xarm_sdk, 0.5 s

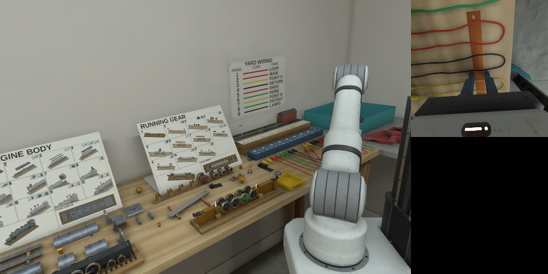R -198 -617 872, 0 0 -100, -61 79 0, 23. Base. Camera 289 590 1403, 13 -94 -33, -99 -11 -9
arm.set_servo_cartesian([-197.6, -617.2, 872.0, 180.0, 0.0, -142.5])
arm.set_gripper_position(179)
base.move(0.0, 0.0, 0.0)

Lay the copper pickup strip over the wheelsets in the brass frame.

arm.set_servo_cartesian([-232.6, -574.2, 872.9, 179.9, 0.0, -142.6])
arm.set_gripper_position(0)
